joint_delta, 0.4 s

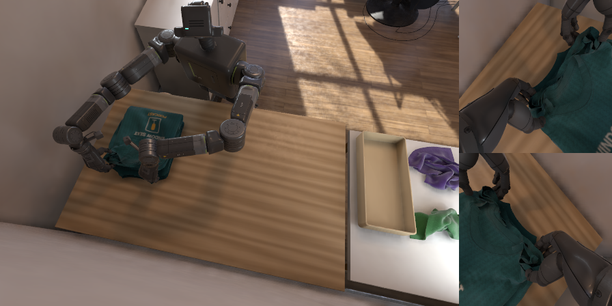R joints 98 13 -58 32 75 -98 -18, 648 -173 102, -45 -14 -88, 67 60 -43, 41, tips 15 19 124, 21 75 125, 4 75 125, -12 75 122, -28 77 110. L joints 110 17 -95 69 98 -77 51, 585 23 101, -45 -14 -88, -89 10 43, 41, tips 15 -19 124, 21 -75 125, 4 -75 126, -12 -75 122, -27 -77 109. Torso joints 179. Base. Camera 730 499 1070, -34 -21 -92, -49 87 -1

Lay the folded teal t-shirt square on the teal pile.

R502493503490492531489500t500500500m500500500r500501500l500501500 L501498497491479513492500t500500500i500500500m500500500r500500500l500500500 B500500500
